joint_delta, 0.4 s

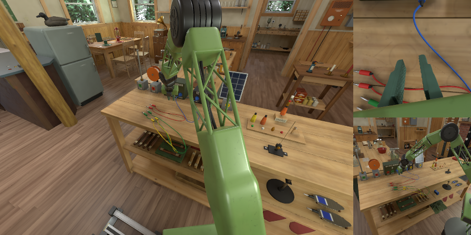R joints -11 38 98 -22 26 44, 947 137 950, 37 -9 -93, -25 -97 0, 26. Torso joints 568. Base. Head -6 38. Camera 25 186 1502, 78 -8 -62, -10 -100 0

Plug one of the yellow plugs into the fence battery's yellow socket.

R476461595651415174500 B500500500
